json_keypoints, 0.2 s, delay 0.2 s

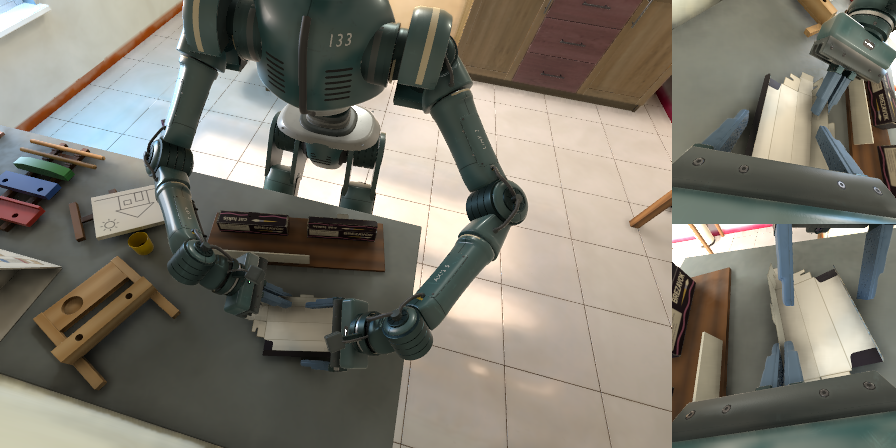R 477 54 23, -15 69 -70, 98 21 1, 4. L 534 127 42, 0 -74 -67, -95 -20 23, 94. Base. Camera 716 186 680, -57 -10 -82, -24 97 6
{"right": {"points": [494.6, -29.8, 107.8, 465.4, 51.0, 23.1, 488.9, 56.0, 23.3]}, "left": {"points": [534.5, 216.1, 122.9, 479.7, 115.6, 55.5, 588.3, 138.7, 29.3]}, "base": [0.0, 0.0, 0.000]}

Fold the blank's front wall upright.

{"right": {"points": [495.3, -29.4, 94.9, 463.9, 50.8, 10.3, 490.3, 56.8, 10.5]}, "left": {"points": [527.8, 215.3, 111.9, 480.1, 115.5, 38.3, 590.4, 139.8, 22.3]}, "base": [-0.1, 0.1, 0.000]}
